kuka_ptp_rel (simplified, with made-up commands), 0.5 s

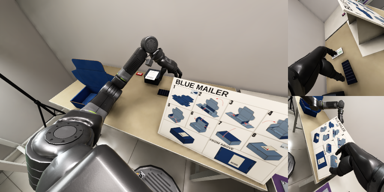R joints 25 77 7 132 111 -69 -14, 341 -232 1017, 10 19 -98, 48 85 22, 32, tips 15 14 125, 15 79 126, 6 43 75, -10 40 66, -22 39 60. L joints 62 39 -24 91 78 -93 -36, 547 238 959, 12 2 -99, -40 91 -3, 86, tips 15 2 126, 23 -98 127, 6 -99 126, -10 -41 65, -21 -39 59. Torso joints 227. Base. Head 38 42. Camera 109 51 1314, 51 46 -73, 61 -79 -7

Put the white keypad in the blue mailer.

R: GRIP(32.4)
L: PTP_REL {A1 7.73, A2 -13.38, A3 -8.00, A4 -21.54, A5 -6.27, A6 6.21, A7 -14.68}
L: GRIP(83.1)
L: SET_thumb({thumb_x 0.1, thumb_y 1.3, thumb_z -1.8})
L: SET_index({index_x 0.7, index_y -0.2, index_z -1.1})
L: SET_middle({middle_x 0.0, middle_y 1.7, middle_z -0.3})
L: SET_ring({ring_x 0.0, ring_y 1.1, ring_z 0.5})
